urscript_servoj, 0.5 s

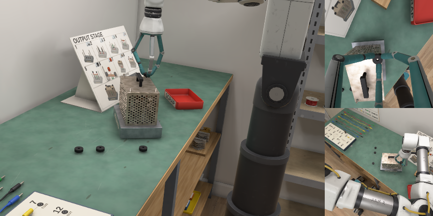R joints 43 67 -51 100 -108 88 30, 455 -361 176, 0 -1 -100, -100 5 0, 18, tips 0 -18 198, 11 6 198, -14 8 198. Torso joints 541. Base. Camera 8 906 560, 27 -89 -36, -94 -32 9
servoj([0.7457, 1.1676, -0.8883, 1.7420, -1.8883, 1.5279, 0.5216])
rq_move(228)
set_thumb([0.000, -0.018, 0.198])
set_index([0.011, 0.006, 0.198])
set_middle([-0.014, 0.008, 0.198])
set_torso([0.541])
set_base([0.000, 0.000, 0.0000])

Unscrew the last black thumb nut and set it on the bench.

servoj([0.7971, 1.1799, -0.9587, 1.7482, -1.8685, 1.5043, -0.6818])
rq_move(250)
set_thumb([0.000, -0.001, 0.192])
set_index([-0.009, -0.006, 0.189])
set_middle([0.007, -0.005, 0.189])
set_base([0.000, 0.000, -0.0001])
